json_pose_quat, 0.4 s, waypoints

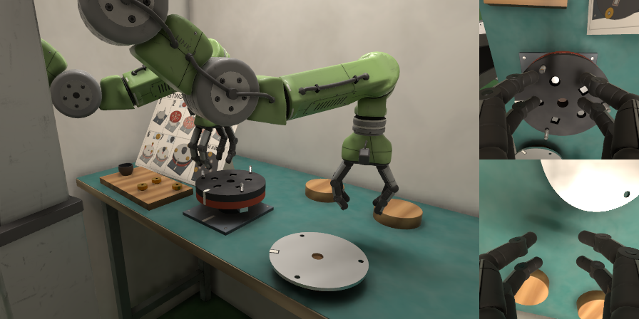R 381 -398 101, 0 1 -100, -18 98 0, 50, tips 18 -34 146, 18 31 146, -18 31 146, -18 -31 146. L 387 -22 135, 0 1 -100, 98 -22 0, 49, tips 18 33 147, 18 -33 147, -18 -33 147, -18 33 147. Base. Camera -304 -528 406, 81 50 -30, 52 -85 -2
{"right": {"position": [0.381, -0.398, 0.101], "rotation": [0.001, -0.091, 0.996, 0.002], "gripper": 0.050, "thumb": [0.018, -0.034, 0.146], "index": [0.018, 0.031, 0.146], "middle": [-0.018, 0.031, 0.146], "ring": [-0.018, -0.031, 0.146]}, "left": {"position": [0.387, -0.022, 0.135], "rotation": [0.005, -0.781, -0.624, -0.002], "gripper": 0.049, "thumb": [0.018, 0.033, 0.147], "index": [0.018, -0.033, 0.147], "middle": [-0.018, -0.033, 0.147], "ring": [-0.018, 0.033, 0.147]}, "base": [0.000, 0.000, 0.000]}

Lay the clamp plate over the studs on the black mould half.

{"right": {"position": [0.360, -0.406, 0.099], "rotation": [0.002, -0.141, 0.990, 0.000], "thumb": [0.018, -0.033, 0.147], "index": [0.018, 0.033, 0.146], "middle": [-0.018, 0.033, 0.146], "ring": [-0.018, -0.033, 0.146]}, "left": {"position": [0.365, -0.078, 0.134], "rotation": [0.004, -0.801, -0.599, -0.002], "gripper": 0.050}}
